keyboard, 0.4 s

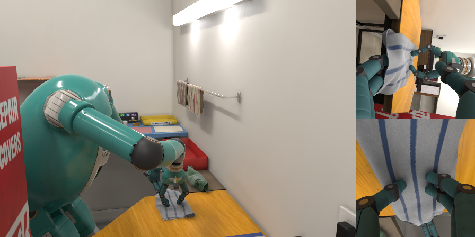R -21 556 1248, -4 98 20, -99 -1 -17, 28, tips 0 -23 145, 12 22 147, -12 22 147. L -50 537 1384, 55 14 -82, 9 -99 -11, 60, tips 0 39 146, 12 -38 146, -12 -38 147. Base. Camera 1276, 0 18 98, 100 0 0

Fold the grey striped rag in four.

L> a5
